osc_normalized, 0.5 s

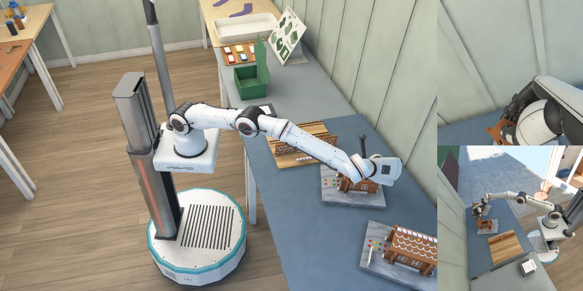R 893 -125 183, 7 77 -64, 99 -12 -3, 2, tips 21 52 176, 33 75 178, 9 77 177, -15 61 79, -31 59 72. Base. Camera 441 -1157 1218, -15 72 -68, 99 13 -8

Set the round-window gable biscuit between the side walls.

[0.000, 0.001, -0.078, 0.000, 0.000, 0.000, 1.00, 0.000, 0.000, 0.000, 0.000, 0.000, 0.000, 0.000, 0.000, 0.000, 0.000, 0.000, 0.000, 0.000, 0.000, 0.000, 0.000, 0.000, 0.000]
